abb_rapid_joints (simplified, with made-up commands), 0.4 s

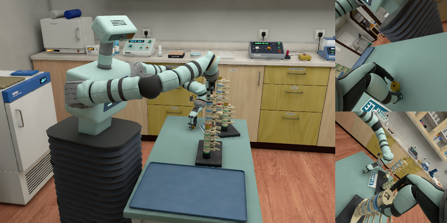R joints 111 19 -66 57 136 -82 -10, 532 150 273, 0 0 -100, -6 100 0, 24, tips 13 13 104, 13 62 106, 5 38 53. L joints 20 79 -23 103 137 -85 -61, 386 348 15, 0 0 -100, 16 99 0, 21, tips 13 -16 105, 13 -62 105, 5 -37 62. Torso joints 180. Base. Camera 890 -1167 724, -37 86 -36, 92 39 -1
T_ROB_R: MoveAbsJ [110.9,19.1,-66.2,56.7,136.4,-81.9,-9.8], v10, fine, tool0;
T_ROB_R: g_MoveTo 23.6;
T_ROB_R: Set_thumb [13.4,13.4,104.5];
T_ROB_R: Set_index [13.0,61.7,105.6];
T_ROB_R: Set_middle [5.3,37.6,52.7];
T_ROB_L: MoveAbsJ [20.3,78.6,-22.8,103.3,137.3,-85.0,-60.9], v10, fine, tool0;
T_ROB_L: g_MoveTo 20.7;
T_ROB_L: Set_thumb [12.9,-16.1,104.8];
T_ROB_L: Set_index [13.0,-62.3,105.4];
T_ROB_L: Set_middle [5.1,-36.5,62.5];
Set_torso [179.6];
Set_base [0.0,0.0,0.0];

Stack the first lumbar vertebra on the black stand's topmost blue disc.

T_ROB_R: MoveAbsJ [110.2,19.1,-66.3,57.4,135.7,-81.1,-10.0], v20, fine, tool0;
T_ROB_R: g_MoveTo 8.5;
T_ROB_R: Set_thumb [13.7,21.8,103.4];
T_ROB_R: Set_index [13.8,52.8,104.1];
T_ROB_R: Set_middle [5.3,37.6,52.6];
T_ROB_L: g_MoveTo 21.1;
T_ROB_L: Set_thumb [13.0,-15.9,104.8];
T_ROB_L: Set_index [12.8,-62.5,105.5];
T_ROB_L: Set_middle [5.0,-37.3,62.6];
Set_base [-0.1,0.1,0.0];
